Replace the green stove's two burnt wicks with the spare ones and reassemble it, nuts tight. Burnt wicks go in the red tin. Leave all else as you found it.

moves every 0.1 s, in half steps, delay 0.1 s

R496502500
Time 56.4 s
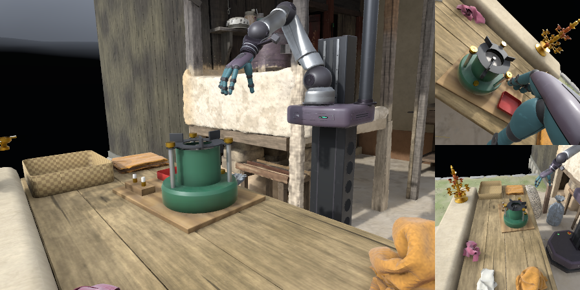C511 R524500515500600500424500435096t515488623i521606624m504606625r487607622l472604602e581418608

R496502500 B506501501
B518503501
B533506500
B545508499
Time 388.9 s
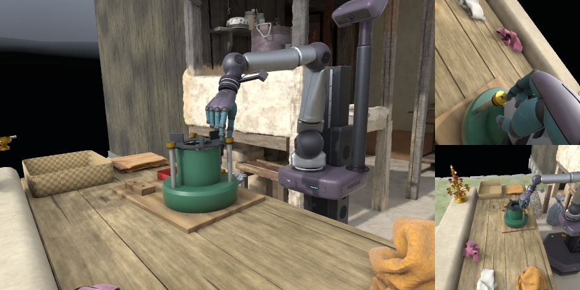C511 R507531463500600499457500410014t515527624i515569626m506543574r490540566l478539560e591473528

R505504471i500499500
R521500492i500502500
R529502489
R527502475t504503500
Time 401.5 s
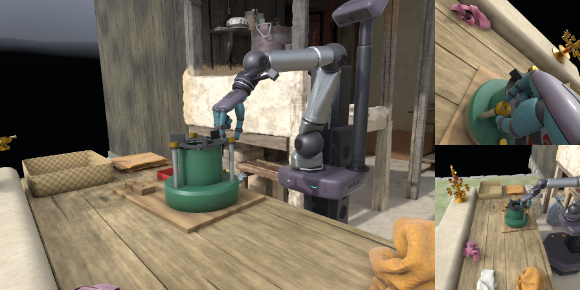C511 R511532461500600500418500443012t515528625i516567626m506543575r490540567l479539559e605474527

Rt500505500i500494500
Rt500504499i500496499m500500499r500500499
Rt500510497i501490497m500500497r500500497l500500498
Rt501516494i502484494
Rt501517494i503483494m500500497r500500497l500500497
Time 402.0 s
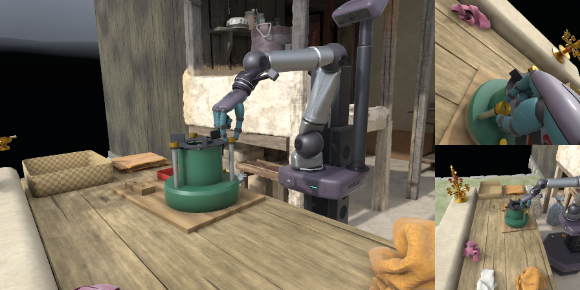C511 R511532461500600500418500443010t515529625i515565626m506543573r490540565l479540558e605474527

Rt501518494i503482494m500500497r500500497
Rt501518495m500500497r500500497l501500498
R496502498498502499500m500500497r500500497l501501498
R496502498498516499500m500500497r500500497l500501498
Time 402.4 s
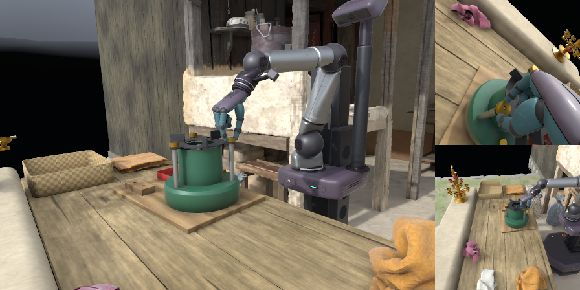C511 R511532461500600500418500443009t516530624i515564625m507543569r490540561l479540555e605474527

R498502499500532500500e542522458
R498502499500542500500m500500497r500501497l500500498
R497502501500546500500
R496502500500548500500t504518495m500500497l500501498
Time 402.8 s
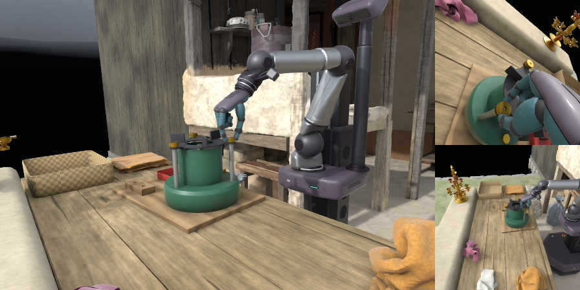C511 R511532461500600499407500462009t512530624i516564625m507544565r491541558l479540553e611478518

R497502501500548500500
R497502501500548500500t507518495m500501498r499501499l500501499
R496502503501548498500
R496502503501550498500t511517495m500501499r499501499
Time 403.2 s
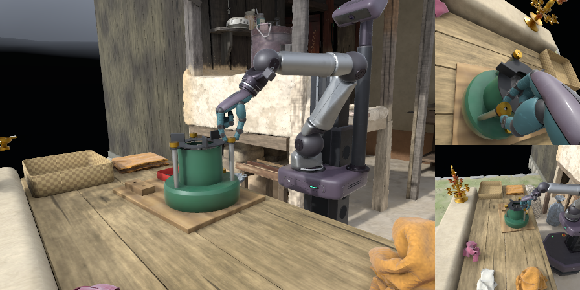C511 R511532461500600499400500490009t508531624i517564625m507544563r490542557l478542551e616485507

R496502503501548498500
R498502504502534501500t514518495r500501499
hold
hold
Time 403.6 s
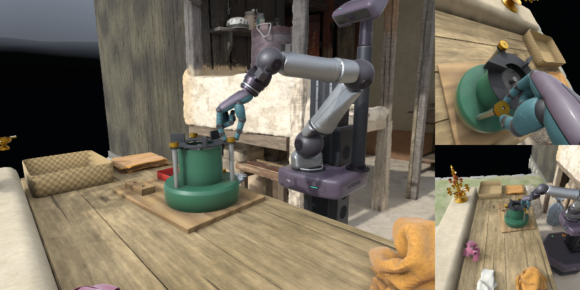C511 R511532462499600500401499512008t511531624i516563625m507545562r490542556l478542551e617491500

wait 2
R498500495t506509498i501492498
Rt501500500i500499500
Rt500498500i500502500
R498498495t501496500i500504500
